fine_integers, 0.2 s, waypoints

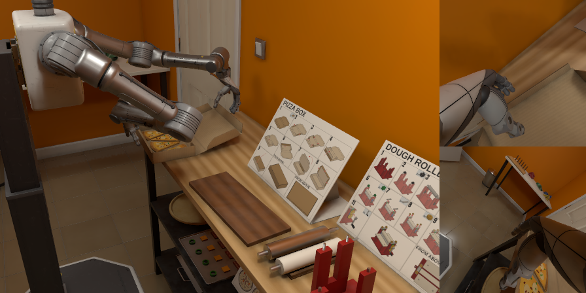R 323 89 60, 14 -1 -99, 2 100 -1, 99, tips 9 -6 134, 26 108 136, 7 108 135, -10 44 71. L 759 100 118, -38 2 -92, -92 5 38, 76, tips 11 -5 134, 25 -97 136, 6 -97 135, -11 -98 131. Base. Camera -49 -1511 810, 39 81 -44, 90 -44 0
32271,8926,5958,309,29985,-107,9857,927,-643,13381,2560,10849,13555,732,10819,13542,-1043,4365,7124,75904,9954,11831,19544,-20612,-4096,7614,1109,-473,13379,2477,-9694,13562,625,-9720,13535,-1144,-9758,13137,0,0,0

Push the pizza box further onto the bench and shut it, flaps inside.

32830,8971,4028,318,29998,-77,9841,907,-636,13381,2554,10791,13562,729,10836,13541,-1043,4360,7106,76008,10090,7568,19650,-20670,-3975,7605,1125,-467,13376,2474,-9640,13561,626,-9750,13459,-1147,-9743,13137,5,1,-6
